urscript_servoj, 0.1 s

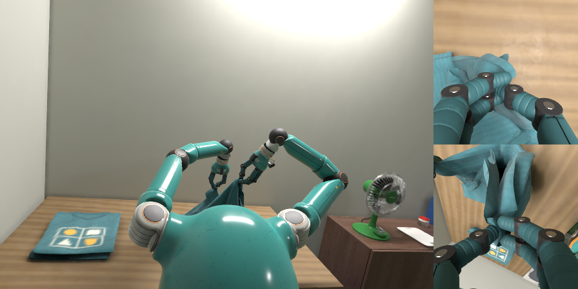R joints 136 87 -48 124 126 -90 -117, 362 -134 329, 27 38 -88, -89 -24 -38, 0, tips 0 -15 144, 12 -1 145, -12 0 145. L joints 144 20 -90 48 -77 86 -35, 624 -93 203, 29 0 -96, -5 -100 -1, 0, tips 0 -5 142, 12 -2 143, -12 -1 144. Torso joints 356. Base. Camera -677 250 669, 96 -23 -18, -21 -97 14
servoj([2.3660, 1.5144, -0.8435, 2.1710, 2.1937, -1.5674, -2.0427]) # right
rq_move(255) # right
set_thumb([0.000, -0.015, 0.144]) # right
set_index([0.012, -0.001, 0.145]) # right
set_middle([-0.012, 0.000, 0.145]) # right
servoj([2.5058, 0.3545, -1.5698, 0.8391, -1.3400, 1.5018, -0.6120]) # left
rq_move(255) # left
set_thumb([0.000, -0.005, 0.142]) # left
set_index([0.012, -0.002, 0.143]) # left
set_middle([-0.012, -0.001, 0.144]) # left
set_torso([0.356])
set_base([0.000, 0.000, 0.0000])

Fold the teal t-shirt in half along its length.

servoj([2.3854, 1.5275, -0.8284, 2.1441, 2.1772, -1.6111, -2.0625]) # right
set_thumb([0.000, 0.004, 0.135]) # right
set_index([0.012, -0.015, 0.137]) # right
set_middle([-0.012, -0.013, 0.138]) # right
servoj([2.5333, 0.4050, -1.5761, 0.8879, -1.3617, 1.4830, -0.5325]) # left
set_thumb([0.000, -0.020, 0.132]) # left
set_index([0.012, 0.007, 0.139]) # left
set_middle([-0.012, 0.011, 0.138]) # left
set_base([0.000, 0.000, 0.0001])
